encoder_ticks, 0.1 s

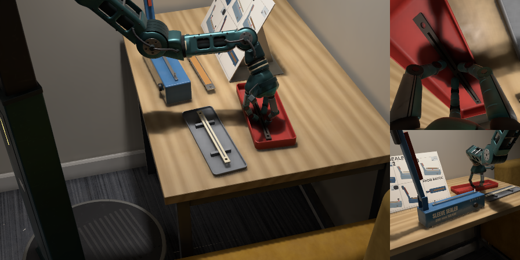R joints 32 35 59 -33 -71 -123, 503 -327 21, 0 0 -100, -10 100 0, 32, tips 0 -29 153, 13 8 153, -25 14 153. Torso joints 712. Base. Camera -358 -1425 1056, 39 69 -61, 85 -53 -5
2408,2448,2721,1672,1244,653,32,0,-29,153,13,8,153,-25,14,153,712,0,0,2048

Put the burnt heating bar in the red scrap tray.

2408,2454,2709,1671,1249,657,29,0,-27,152,12,8,153,-24,14,152,712,0,0,2048
